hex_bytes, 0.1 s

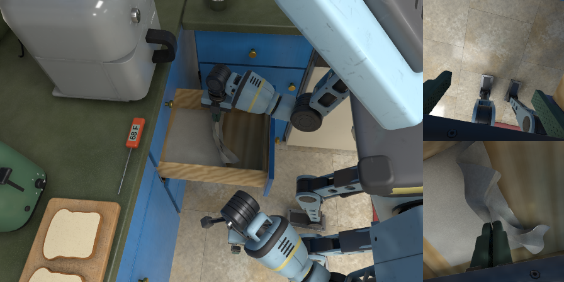R -23 941 637, -6 99 -9, 97 4 -25, 2. L 37 884 197, 0 100 0, 12 0 99, 110. Camera 1569, -4 87 49, 100 5 0

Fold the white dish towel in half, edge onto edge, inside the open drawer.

7F97F27FE800800800FFF800800800800800800000
